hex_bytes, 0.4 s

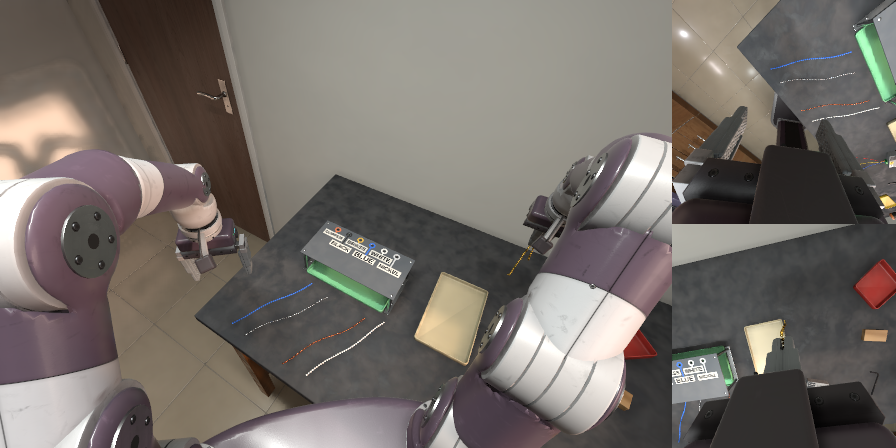R 440 523 435, 17 95 26, 84 -1 -53, 3. L -234 535 367, 0 100 0, 99 0 16, 94. Base. Camera 1635, 0 74 68, 100 0 0

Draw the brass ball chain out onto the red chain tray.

8DDCA887873E8347E1FFE802804800800800800000800800800
